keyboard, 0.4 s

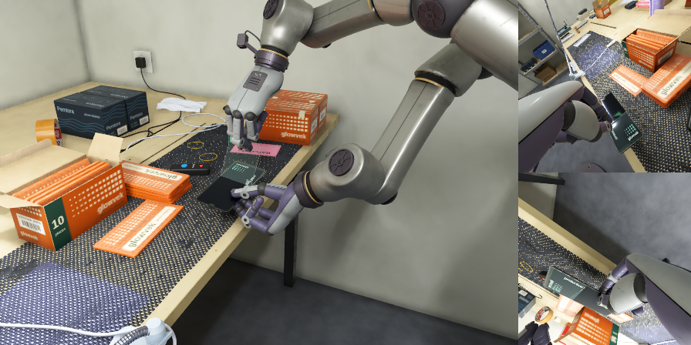R -42 412 713, -89 -2 45, -2 100 1, 0, tips 16 45 136, 23 57 138, 6 59 137, -11 28 71. L -29 324 778, -1 98 20, 54 -16 83, 0, tips 16 -46 136, 23 -57 137, 5 -56 136, -11 -28 71. Camera 469, 0 45 89, 100 0 0

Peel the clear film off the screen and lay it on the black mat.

R> a2 f1 s5 L> d3 r8 w5
